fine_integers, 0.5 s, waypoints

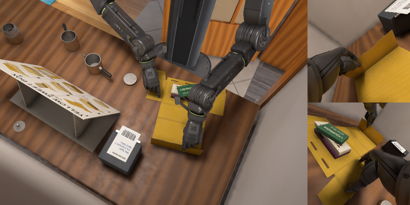R 437 -7 793, -8 18 -98, 89 47 1, 54, tips 13 -7 103, 13 81 106, 5 37 62, -8 34 56, -17 33 50. L 643 170 831, 16 2 -99, -98 -10 -16, 0, tips 14 -51 101, 14 -60 105, 5 -39 54, -9 -36 47, -18 -35 43. Base. Camera 934 124 1758, -40 -11 -91, -33 94 3
43698,-719,79262,-15363,-25458,-1638,5394,1300,-740,10337,1259,8150,10589,510,3679,6212,-796,3425,5582,-1748,3297,4982,64261,17043,83145,-22365,20238,-1625,0,1394,-5067,10054,1397,-5983,10526,549,-3911,5371,-883,-3584,4723,-1828,-3485,4293,0,0,0

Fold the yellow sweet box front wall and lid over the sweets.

43555,-826,79013,-15377,-25420,-1540,5017,1317,-606,10370,1256,7708,10596,509,3678,6201,-797,3427,5586,-1778,3296,4929,64172,17018,83088,-22358,20246,-1607,0,1367,-6202,9401,1563,-4291,10029,589,-3841,5276,-901,-3608,4715,-1774,-3405,4356,-29,-8,0
